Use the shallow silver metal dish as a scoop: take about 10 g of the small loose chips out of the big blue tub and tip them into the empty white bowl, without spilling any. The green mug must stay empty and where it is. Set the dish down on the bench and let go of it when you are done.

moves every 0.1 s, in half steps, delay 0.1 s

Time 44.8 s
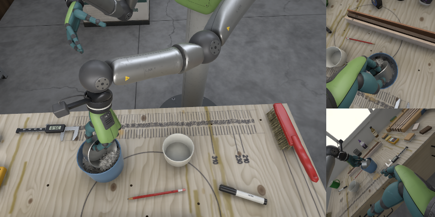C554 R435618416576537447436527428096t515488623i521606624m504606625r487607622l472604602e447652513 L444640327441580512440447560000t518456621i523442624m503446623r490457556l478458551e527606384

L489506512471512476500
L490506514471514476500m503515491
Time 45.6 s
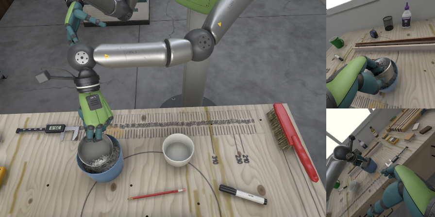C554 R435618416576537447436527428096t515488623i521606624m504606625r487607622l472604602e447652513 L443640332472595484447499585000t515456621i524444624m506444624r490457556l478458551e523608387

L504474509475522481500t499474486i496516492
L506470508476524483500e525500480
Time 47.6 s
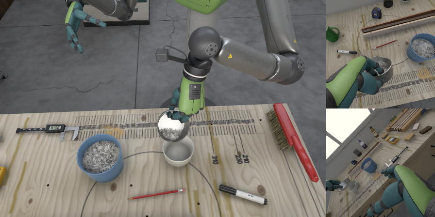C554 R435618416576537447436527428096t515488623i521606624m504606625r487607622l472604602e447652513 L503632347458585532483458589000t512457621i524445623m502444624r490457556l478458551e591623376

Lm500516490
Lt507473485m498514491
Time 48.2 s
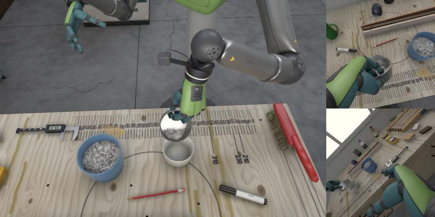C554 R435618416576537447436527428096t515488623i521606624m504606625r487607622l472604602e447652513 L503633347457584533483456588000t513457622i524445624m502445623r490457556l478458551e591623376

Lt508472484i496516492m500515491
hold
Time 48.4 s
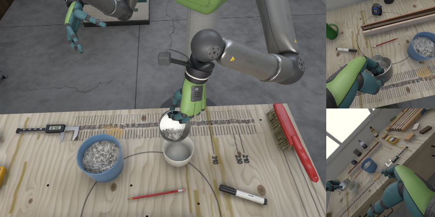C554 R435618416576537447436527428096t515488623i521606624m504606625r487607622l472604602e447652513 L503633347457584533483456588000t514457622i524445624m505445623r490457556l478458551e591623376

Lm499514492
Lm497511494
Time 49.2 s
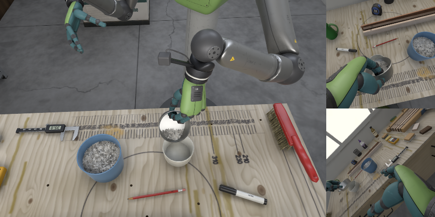C554 R435618416576537447436527428096t515488623i521606624m504606625r487607622l472604602e447652513 L503633347457584533483456588000t516456621i523444624m508445623r490457556l478458551e591623376

hold
Lt507473484m497513492
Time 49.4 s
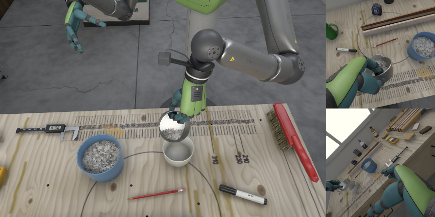C554 R435618416576537447436527428096t515488623i521606624m504606625r487607622l472604602e447652513 L503633347457584533483456588000t516456621i523444624m509445623r490457556l478458551e591623376

hold
hold
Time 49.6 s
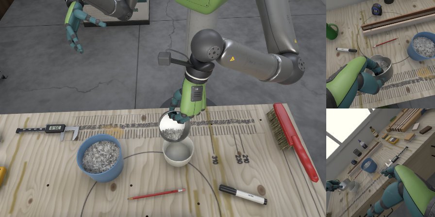C554 R435618416576537447436527428096t515488623i521606624m504606625r487607622l472604602e447652513 L503633347457584533483456588000t516456621i523444624m509445623r490457556l478458551e591623376

hold
hold
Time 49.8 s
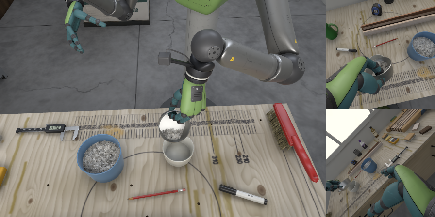C554 R435618416576537447436527428096t515488623i521606624m504606625r487607622l472604602e447652513 L503633347457584533483456588000t516456621i523444624m509445623r490457556l478458551e591623376

hold
hold
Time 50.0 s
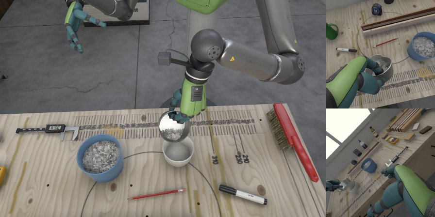C554 R435618416576537447436527428096t515488623i521606624m504606625r487607622l472604602e447652513 L503633347457584533483456588000t516456621i523444624m509445623r490457556l478458551e591623376

Lt507473484i497516492
hold
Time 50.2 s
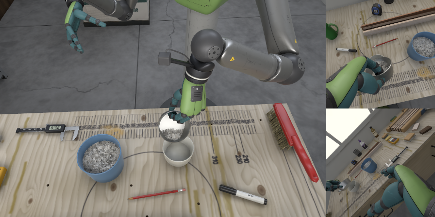C554 R435618416576537447436527428096t515488623i521606624m504606625r487607622l472604602e447652513 L503633347457584533483456588000t516456621i523444624m509445623r490457556l478458551e591623376

L500500497504496502500
L499502496511492505500i499515493m496513492e505492497
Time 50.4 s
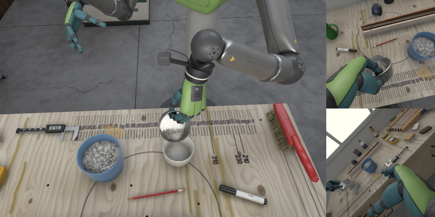C554 R435618416576537447436527428096t515488623i521606624m504606625r487607622l472604602e447652513 L503633347457584533483456588000t517456621i521444624m509445623r490457556l478458551e591623376

L500502493520486508500e511484492
L502500489527482511500e509490496
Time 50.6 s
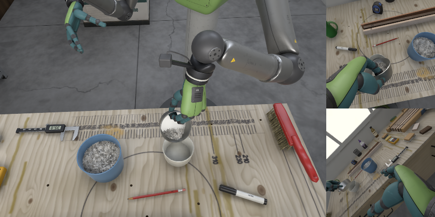C554 R435618416576537447436527428096t515488623i521606624m504606625r487607622l472604602e447652513 L503633346455582535481453586000t517456621i520444624m508445623r490457556l478458551e592623376

L501498487529482514500e504502502
L502500486527484515500
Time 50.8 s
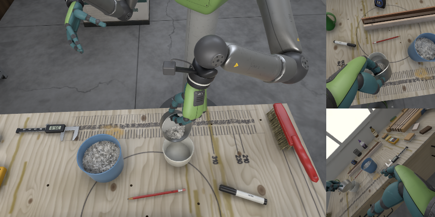C554 R435618416576537447436527428096t515488623i521606624m504606625r487607622l472604602e447652513 L503633345449576540478444579000t517455621i520443624m507445623r490457556l478458551e593621375

L504502485527484515500
L506504484530486515500
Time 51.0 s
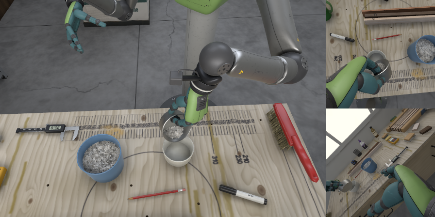C554 R435618416576537447436527428096t515488623i521606624m504606625r487607622l472604602e447652513 L503632344442569544476434572000t517455621i520443624m507445623r490457556l478458551e593622375

L506504484530488515500
L509504484529488517500
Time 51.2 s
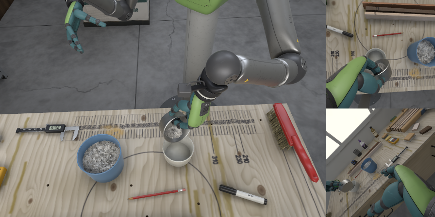C554 R435618416576537447436527428096t515488623i521606624m504606625r487607622l472604602e447652513 L503633343436560548477425562000t517455621i520443624m507445623r490457556l478458551e593623376

L510506483528490519500
L510506483528490519500t506474486m498514492
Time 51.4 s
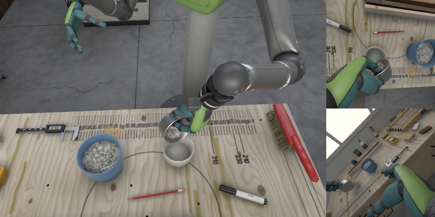C554 R435618416576537447436527428096t515488623i521606624m504606625r487607622l472604602e447652513 L504633341431550551479418553000t517455621i520443624m507445623r490457556l478458551e593625377

L510508483527494518500
L509506482526498516500
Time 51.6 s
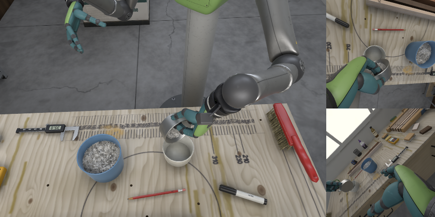C554 R435618416576537447436527428096t515488623i521606624m504606625r487607622l472604602e447652513 L505633339425539554484411542000t517455621i520443624m507445623r490457556l478458551e594626378

L509506482527500515500
L509506482526500513500
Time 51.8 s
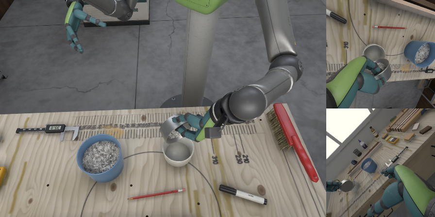C554 R435618416576537447436527428096t515488623i521606624m504606625r487607622l472604602e447652513 L506633337422526557491405531000t517455621i520442624m507445623r490457556l478458551e592627379

L510508483525500514500
L512508482526500516500
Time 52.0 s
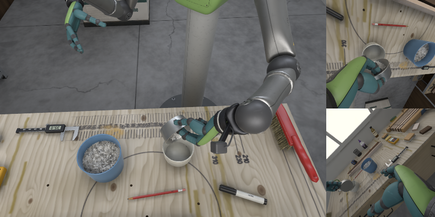C554 R435618416576537447436527428096t515488623i521606624m504606625r487607622l472604602e447652513 L507634335421519559494403523000t517455621i520442624m507445623r490457556l478458551e591628379

L513508484525498514500
L510508486522494514500
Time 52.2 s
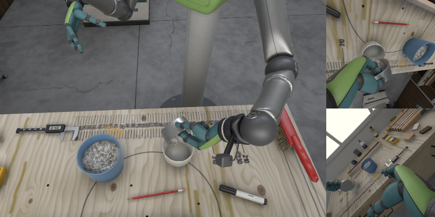C554 R435618416576537447436527428096t515488623i521606624m504606625r487607622l472604602e447652513 L508634333421508560500401514000t517455621i520442624m507445623r490457556l478458551e590628379

L509508489519492513500
L509508489519490513500
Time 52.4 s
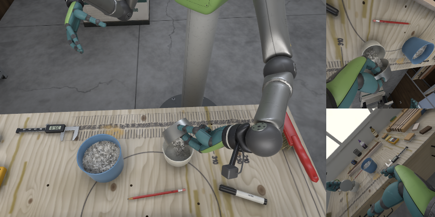C554 R435618416576537447436527428096t515488623i521606624m504606625r487607622l472604602e447652513 L509635332419499559505400506000t517455621i520442624m507445623r490457556l478458551e589628379

L510506490516490513500
L510508490516488513500
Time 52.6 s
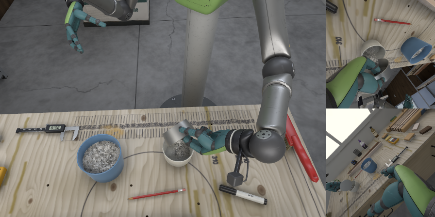C554 R435618416576537447436527428096t515488623i521606624m504606625r487607622l472604602e447652513 L510635330417489555512401497000t517455621i520442624m507445623r490457556l478458551e589630380

L510508490518486512500t505474485
L510506493518486512500
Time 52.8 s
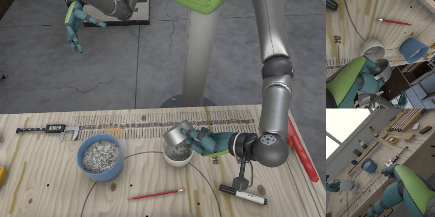C554 R435618416576537447436527428096t515488623i521606624m504606625r487607622l472604602e447652513 L511636329416483552516401493000t517455621i520442624m507445623r490457556l478458551e589631381

L508506494515486511500
L507506495512488511500
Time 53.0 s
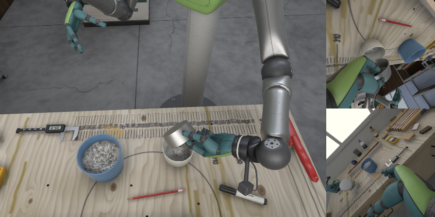C554 R435618416576537447436527428096t515488623i521606624m504606625r487607622l472604602e447652513 L512636328414476546520403488000t517455621i520442624m507445623r490457556l478458551e590633383

L503498498504494502500
L500490503493502493500
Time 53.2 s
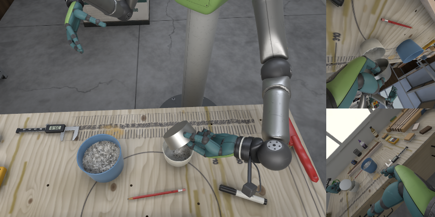C554 R435618416576537447436527428096t515488623i521606624m504606625r487607622l472604602e447652513 L513637327413471540525404484000t517455621i520442624m507445623r490457556l478458551e590635384

L495484506483510485500
L491480508477512482500
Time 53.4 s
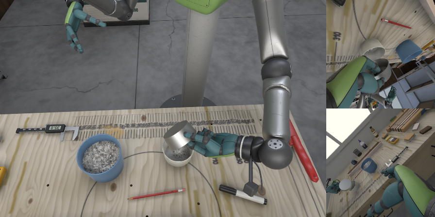C554 R435618416576537447436527428096t515488623i521606624m504606625r487607622l472604602e447652513 L513636328413473541523404486000t517455621i520442624m507445623r490457556l478458551e591635384

L488474511474512479500
L488476514474514479500
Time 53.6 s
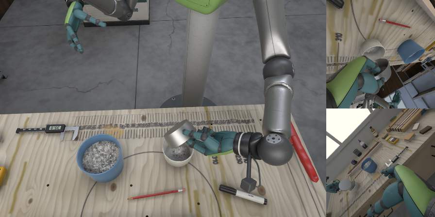C554 R435618416576537447436527428096t515488623i521606624m504606625r487607622l472604602e447652513 L512634329413483547516401493000t517455621i520442624m507445623r490457556l478458551e591632382

L486476515474514479500
L486476515472512481500
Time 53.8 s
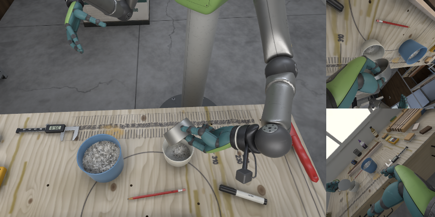C554 R435618416576537447436527428096t515488623i521606624m504606625r487607622l472604602e447652513 L511632330415495552508400503000t517455621i520442624m507445623r490457556l478458551e591630380

L486474515472512481500
L487474516472512481500t504474485
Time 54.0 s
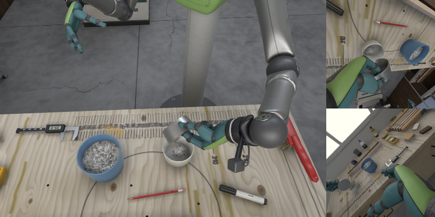C554 R435618416576537447436527428096t515488623i521606624m504606625r487607622l472604602e447652513 L509630332417507556501401513000t517455621i520442624m507445623r490457556l478458551e591627379

L485476517471512483500e506474484
L485478517471512483500e513466484
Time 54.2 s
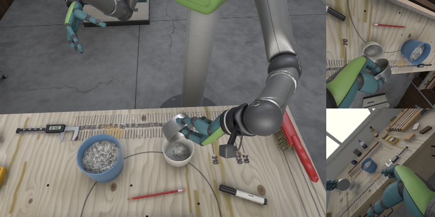C554 R435618416576537447436527428096t515488623i521606624m504606625r487607622l472604602e447652513 L508627334421519558494403524000t517455621i520442624m507445623r490457556l478458551e591625377

L484478519471512483500e509466482
L482478520471512483500
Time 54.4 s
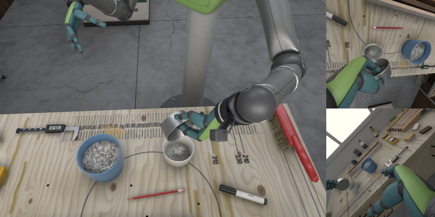C554 R435618416576537447436527428096t515488623i521606624m504606625r487607622l472604602e447652513 L506625336425530559490407534000t516455621i520442624m507445623r490457556l478458551e593621375

L482476520470510485500
L482476520470510485500e493474486
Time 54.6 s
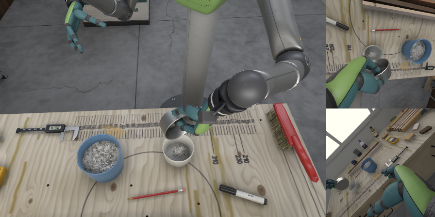C554 R435618416576537447436527428096t515488623i521606624m504606625r487607622l472604602e447652513 L504623339431544558485413548000t516455621i520442624m507445623r490457556l478458551e592617373

L480478521471512486500e497466482
L480480521473512485500e494466485
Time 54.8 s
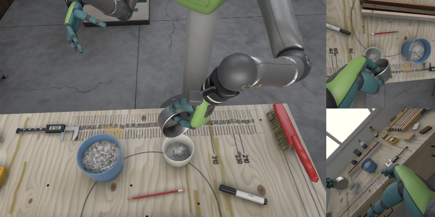C554 R435618416576537447436527428096t515488623i521606624m504606625r487607622l472604602e447652513 L503621340435552555482419556000t516455621i520442624m507445623r490457556l478458551e592616372

L485484517476510487500
L488486514482506491500
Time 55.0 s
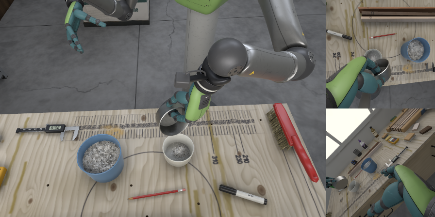C554 R435618416576537447436527428096t515488623i521606624m504606625r487607622l472604602e447652513 L501620342440561552481426565000t516455621i520442624m507445623r490457556l478458551e591612370

L491492508488504496500
hold
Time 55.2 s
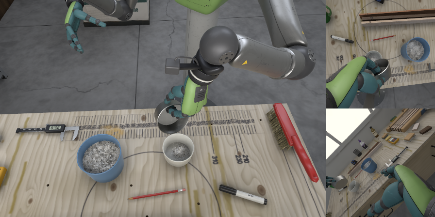C554 R435618416576537447436527428096t515488623i521606624m504606625r487607622l472604602e447652513 L500618344444567549480432570000t516455621i520442624m507445623r490457556l478458551e590611369

L500500500
hold
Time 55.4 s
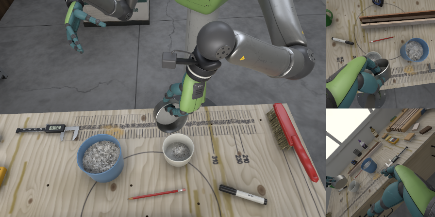C554 R435618416576537447436527428096t515488623i521606624m504606625r487607622l472604602e447652513 L499618344445568548480434572000t516455621i520442624m507445623r490457556l478458551e590610369

hold
L498502504494504499500
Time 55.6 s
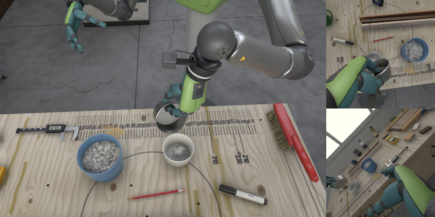C554 R435618416576537447436527428096t515488623i521606624m504606625r487607622l472604602e447652513 L499618344445568548480434572000t516455621i520442624m507445623r490457556l478458551e590610369

L494504509487510499500
L489508515477514499500
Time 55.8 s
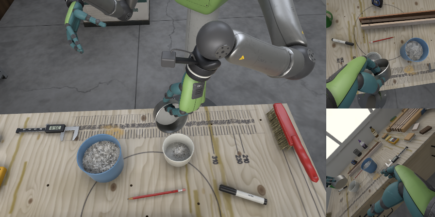C554 R435618416576537447436527428096t515488623i521606624m504606625r487607622l472604602e447652513 L499618345446570547482436574000t516455621i520442624m507445623r490457556l478458551e590610369

L487512519471518501500
L484514523468520500500
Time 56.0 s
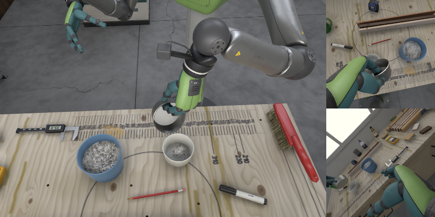C554 R435618416576537447436527428096t515488623i521606624m504606625r487607622l472604602e447652513 L498620346449574543486443581000t516455621i520442624m507445623r490457556l478458551e590611369

L483518524467520498500t503474485i500517492
L478520525466518500500
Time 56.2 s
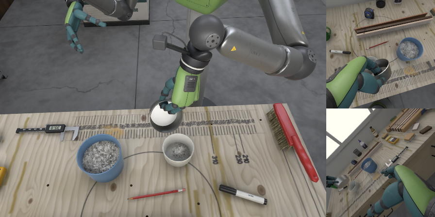C554 R435618416576537447436527428096t515488623i521606624m504606625r487607622l472604602e447652513 L496621349452579538492454588000t516455621i520442624m507445623r490457556l478458551e591611370

L477522523466516500500
L477526526466516500500
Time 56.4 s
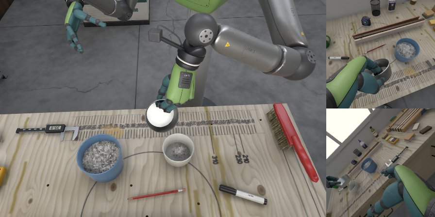C554 R435618416576537447436527428096t515488623i521606624m504606625r487607622l472604602e447652513 L494624351454584530498465594000t516455621i521442624m507445623r490457556l478458551e592613370

L475528527467516498500
L472532527464514498500
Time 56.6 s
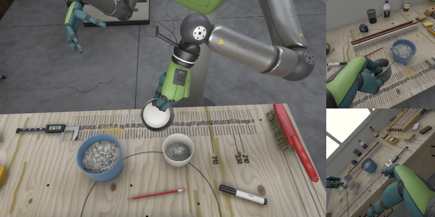C554 R435618416576537447436527428096t515488623i521606624m504606625r487607622l472604602e447652513 L491627353456587522504478597000t516455621i521442624m507445623r490457556l478458551e592614371

L469532526464512498500
L467540530464510498500
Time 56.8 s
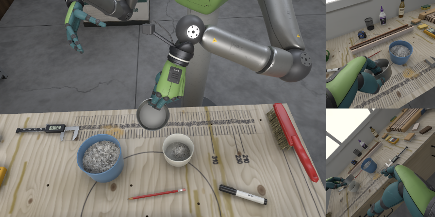C554 R435618416576537447436527428096t515488623i521606624m504606625r487607622l472604602e447652513 L488631356458590512508491599000t516455621i521442624m507445623r490457556l478458551e591616372

L466544528464510498500i500516493m498515491
L465552530463510499500
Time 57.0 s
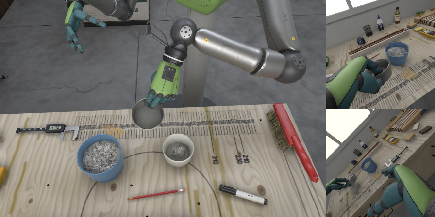C554 R435618416576537447436527428096t515488623i521606624m504606625r487607622l472604602e447652513 L485635358459591501512504599000t516455621i521442624m507445623r490457556l478458551e589619373

L463560531463510499500e477532516
L465568530464508498500i497513495e475534517
